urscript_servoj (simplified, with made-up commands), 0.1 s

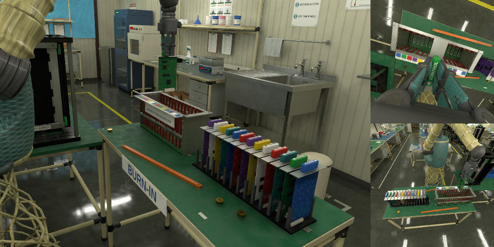R joints 147 -12 11 80 4 -65 24, 815 2 422, 0 -1 -100, -17 -99 1, 12. Torso joints 670. Base. Camera -84 -1080 538, 65 69 -32, 73 -68 4
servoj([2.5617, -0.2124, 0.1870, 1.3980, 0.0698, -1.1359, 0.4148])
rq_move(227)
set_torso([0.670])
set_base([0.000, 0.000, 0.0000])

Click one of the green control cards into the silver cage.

servoj([2.5034, -0.2255, 0.2811, 1.2902, 0.0055, -1.1758, 0.5273])
rq_move(255)
